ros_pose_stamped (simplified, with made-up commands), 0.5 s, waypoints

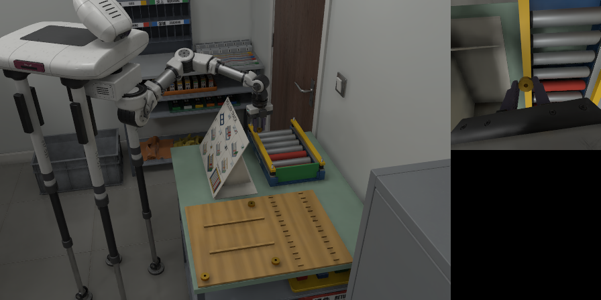R 685 319 163, 0 0 -100, 76 65 0, 28. Base. Camera 1137 -1371 1169, -29 79 -54, 94 33 -2
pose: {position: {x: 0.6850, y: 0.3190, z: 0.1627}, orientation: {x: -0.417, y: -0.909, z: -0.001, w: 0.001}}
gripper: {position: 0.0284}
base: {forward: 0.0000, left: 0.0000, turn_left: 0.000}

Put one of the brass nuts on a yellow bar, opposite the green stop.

pose: {position: {x: 0.6033, y: 0.4605, z: 0.1633}, orientation: {x: -0.168, y: -0.986, z: -0.005, w: 0.001}}
gripper: {position: 0.0192}
base: {forward: -0.0001, left: 0.0001, turn_left: 0.000}
